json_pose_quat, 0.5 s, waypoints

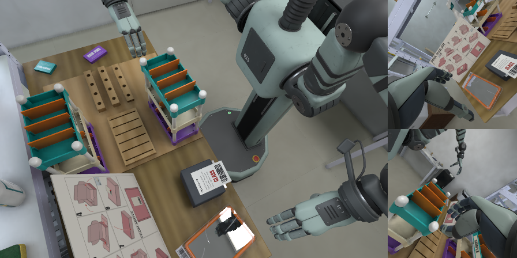R 490 -93 1114, -7 25 -97, -5 97 25, 27, tips 12 19 104, 18 59 106, 3 59 105, -10 60 103. L 341 446 1118, 0 0 -100, -100 0 0, 81, tips 13 10 103, 18 -89 104, 3 -89 105, -11 -90 102. Base. Camera 575 385 1576, -24 -37 -90, -91 41 8
{"right": {"position": [0.490, -0.093, 1.114], "rotation": [0.031, 0.027, -0.991, -0.126], "gripper": 0.027, "thumb": [0.012, 0.019, 0.104], "index": [0.018, 0.059, 0.106], "middle": [0.003, 0.059, 0.105], "ring": [-0.010, 0.060, 0.103]}, "left": {"position": [0.341, 0.446, 1.118], "rotation": [0.001, 0.707, -0.707, 0.000], "gripper": 0.081, "thumb": [0.013, 0.010, 0.103], "index": [0.018, -0.089, 0.104], "middle": [0.003, -0.089, 0.105], "ring": [-0.011, -0.090, 0.102]}, "base": [0.000, 0.000, 0.000]}

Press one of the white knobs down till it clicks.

{"right": {"position": [0.489, -0.094, 1.105], "rotation": [0.029, 0.027, -0.991, -0.128], "thumb": [0.013, 0.019, 0.104]}}
